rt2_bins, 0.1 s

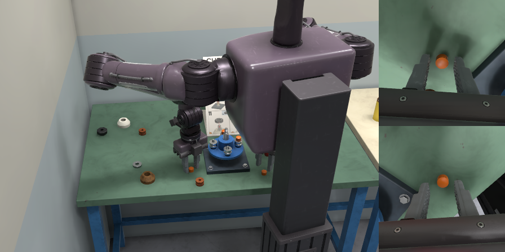R 187 -37 41, 0 0 -100, -84 -54 0, 34. L 279 194 19, -1 0 -100, 30 -95 0, 34. Base. Camera -929 546 1047, 79 -23 -56, -29 -96 -2

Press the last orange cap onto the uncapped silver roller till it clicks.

0 128 128 128 128 128 128 176 128 128 128 128 128 128 255 128 128 128
